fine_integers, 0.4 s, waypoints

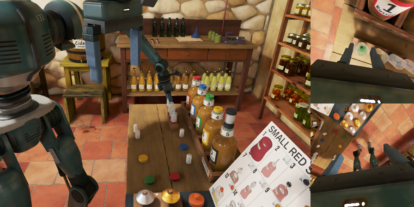R 526 -69 508, 0 0 -100, 0 -100 0, 110. L 288 661 75, 18 19 -96, 69 -72 -1, 45. Base. Camera 813 -419 655, -44 77 -45, 86 51 3
52623,-6914,50791,-31412,0,0,11000,28805,66108,7548,-27952,-11151,-3696,4489,0,0,0

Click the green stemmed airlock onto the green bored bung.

52621,-6914,50784,-31412,2,0,11000,28801,66124,7576,-27947,-11152,-3698,2715,3,9,1
